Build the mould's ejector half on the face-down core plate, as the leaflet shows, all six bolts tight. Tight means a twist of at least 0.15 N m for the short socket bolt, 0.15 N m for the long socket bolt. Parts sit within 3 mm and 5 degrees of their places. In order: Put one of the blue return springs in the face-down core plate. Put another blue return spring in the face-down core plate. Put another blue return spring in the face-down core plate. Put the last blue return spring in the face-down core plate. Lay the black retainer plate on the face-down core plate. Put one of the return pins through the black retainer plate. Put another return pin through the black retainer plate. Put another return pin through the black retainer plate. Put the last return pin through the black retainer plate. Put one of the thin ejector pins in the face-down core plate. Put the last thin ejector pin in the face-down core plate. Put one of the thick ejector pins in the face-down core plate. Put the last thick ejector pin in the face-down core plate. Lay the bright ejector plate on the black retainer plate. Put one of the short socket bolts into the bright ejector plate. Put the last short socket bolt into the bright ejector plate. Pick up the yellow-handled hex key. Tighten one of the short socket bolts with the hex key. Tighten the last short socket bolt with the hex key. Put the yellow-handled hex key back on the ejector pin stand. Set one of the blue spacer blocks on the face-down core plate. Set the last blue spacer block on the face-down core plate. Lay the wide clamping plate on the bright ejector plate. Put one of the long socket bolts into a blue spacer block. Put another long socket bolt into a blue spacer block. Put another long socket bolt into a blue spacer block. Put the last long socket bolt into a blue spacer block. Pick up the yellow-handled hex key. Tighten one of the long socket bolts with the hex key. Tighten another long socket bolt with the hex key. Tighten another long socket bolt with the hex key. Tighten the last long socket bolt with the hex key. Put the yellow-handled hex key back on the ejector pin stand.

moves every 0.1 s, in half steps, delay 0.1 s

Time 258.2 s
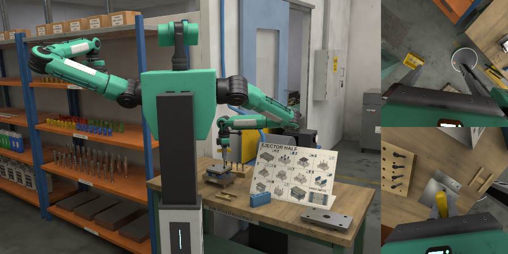C513 R546657709500600500504500400015e627591666 L369541697499600499599500489110e338504611

R502492498500476500500
R502490498500478498500
R502490498500480500500e501486510
R500492498500446500500e504480514
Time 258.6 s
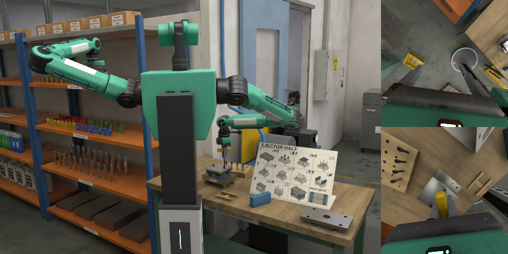C513 R546656709501600499518499402015e627589668 L369541697499600499599500489110e338504611

R500496498500408500500e504476516
R500498498500388500500
R500498500500386500500
R500498500502386502500e502472516
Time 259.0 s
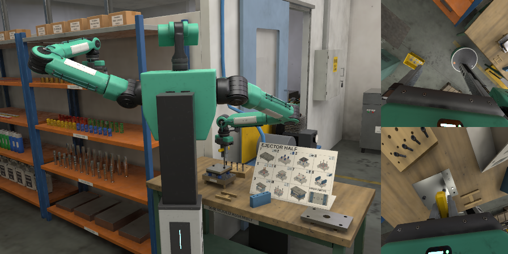C513 R546655710501600499569499428015e628585670 L369541697499600499599500489110e338504611

R500498498502388502500
R500498498500386500500
R500498498500384500500e498472518
R500498498500384500500
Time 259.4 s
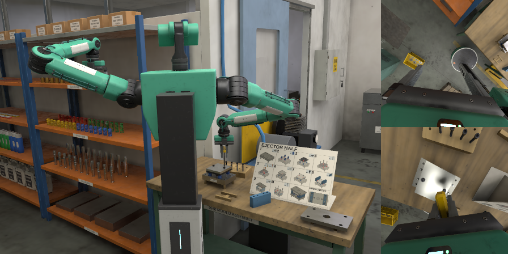C513 R545655710501600500600499505015e628580673 L369541697499600499599500489110e338504611

R500498498500386502500
R500498496500388502500
R500498496502386500500e498472516
R500498496502384500500
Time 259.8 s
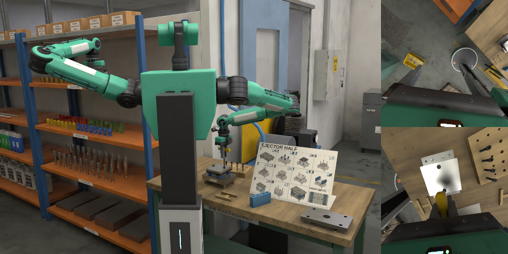C513 R545655710500600500561500579015e628574676 L369541697499600499599500489110e338504611

R502498498500386500500
R502498496500386500500e496472517
R502498496500386500500
R502498496500386500500
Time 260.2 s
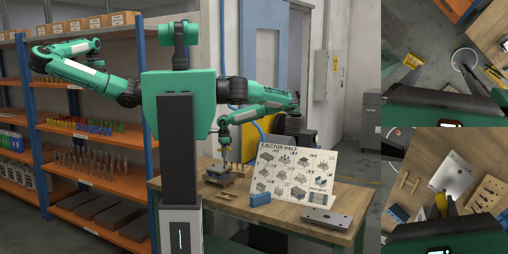C513 R545655710499600500478499598015e627568680 L369541697499600499599500489110e338504611

R502498496500384500500e494470517
R502498496500386500500
R504498498500388500500
R504498498500384500500
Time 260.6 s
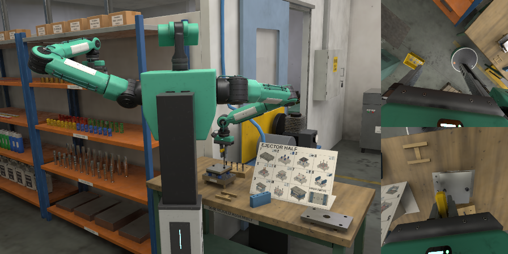C513 R545655709499600500412500548015e626562683 L369541697499600499599500489110e338504611

R504498498500386500500e488468519
R502498498500386500500
R502498500500394500500
R502498498500432500500
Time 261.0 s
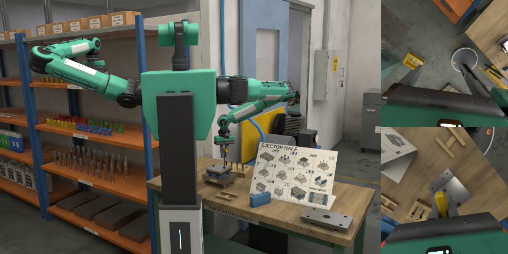C513 R545655709500600499407499464015e624556687 L369541697499600499599500489110e338504611

R502498498
hold
hold
R502502498
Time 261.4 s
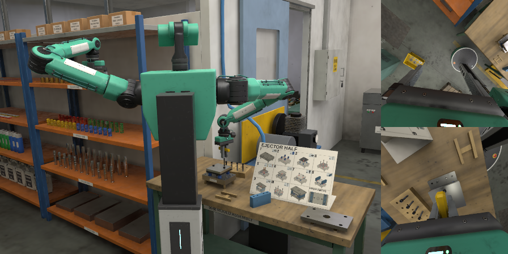C513 R545655709500600499422499438015e623554688 L369541697499600499599500489110e338504611

R500506498
R500508498
R502508498
R502504498502514500500
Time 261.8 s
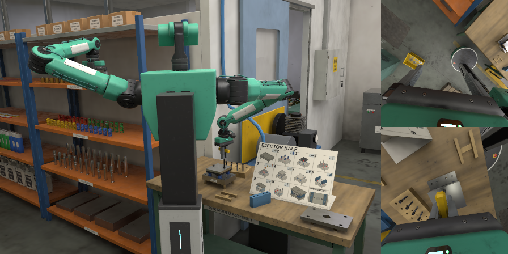C513 R545656709500600499422499438015e623555688 L369541697499600499599500489110e338504611

R502500498502536500500
R502498498500568502500e505512491
R500498498500598502500
R500498498500610500500
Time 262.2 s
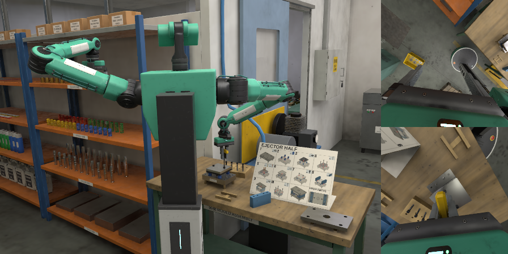C513 R545657709500600499404499472015e624557687 L369541697499600499599500489110e338504611

R500498498500614500500
R500500498500616502500
R500500498500614502500e506524485
R500500500500616500500
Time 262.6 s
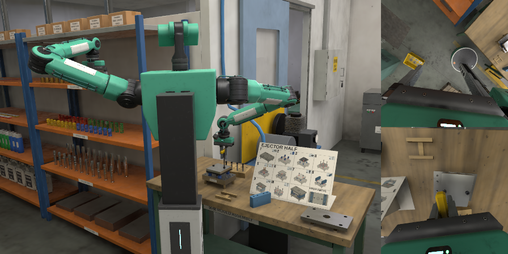C513 R545657709499600500416500554015e626564683 L369541697500600499599500489110e338504611

R500500500498616500500
R502498500500616502500
R502498500500616502500
R502500500500612500500e499524490
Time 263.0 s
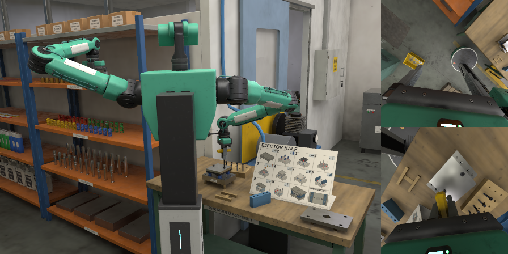C513 R545657710499600500499500600015e628571678 L369541697500600499599500489110e338504611

R502500498500614500500
R502500498500616500500
R502500500500616500500
R502500498500614500500e499524488
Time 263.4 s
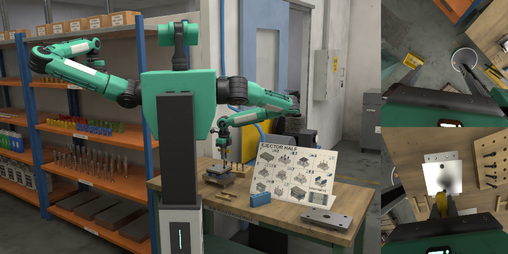C513 R545657710500600501567500574015e628576676 L369541697499600499599500489110e338504611

R504498498500616500500
R504498498500616500500
R504500498498614500500e497524488
R502500498498614500500
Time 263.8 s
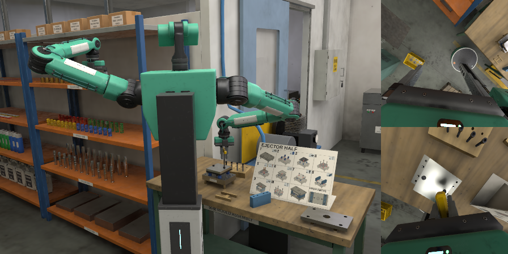C513 R545657710500600501600500495015e628581672 L369541697499600499599500489110e338504611

R502500498500614498500
R502498496500614498500
R502498496500616500500e498524484
R502500496500614502500
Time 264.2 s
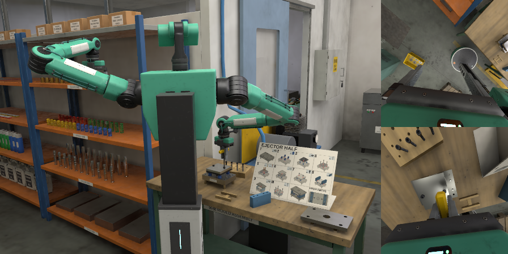C513 R545657710501600500561499421015e627588669 L369541697499600499599500489110e338504611

R502500496498606500500
R502500496498566500500
R502498498500524500500
R502498498500504500500
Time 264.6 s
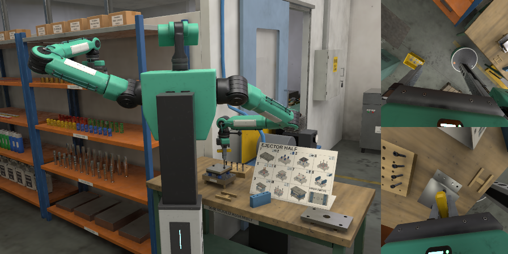C513 R545657709501600499504499400015e626592666 L369541697499600499599500489110e338504611

hold
R502498498500498500500
R502496498500486500500
R502494498500476500500
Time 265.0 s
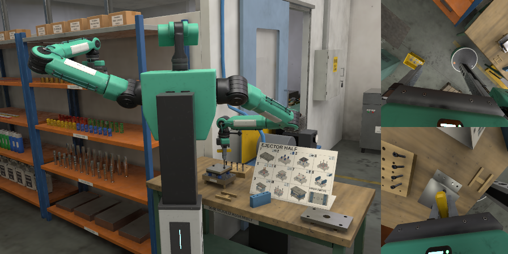C513 R546657709500600499505499400015e626592665 L369541697499600499599500489110e338504611

R502490498500478500500
R502490498500478500500e503486508
R502492498500446500500e504478514
R500494498500408500500e504474518
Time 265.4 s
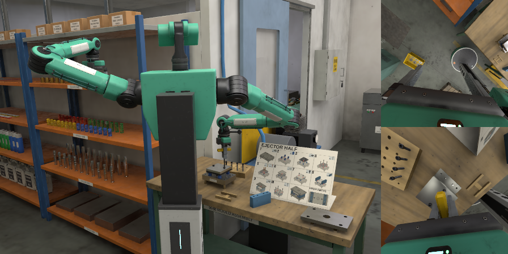C513 R546656709501600499526499403015e627590667 L369541697499600499599500489110e338504611

R500496500502390500500
R500498500502388502500
R500498498500386502500
R500498498500386500500e500472520
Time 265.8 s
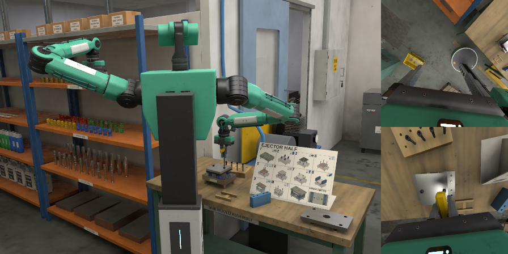C513 R545655710501600500593499463015e628584670 L369541697499600499599500489110e338504611

R498498498502386500500
R498498498502386500500
R500498498500384500500e498472518
R500498498500386500500
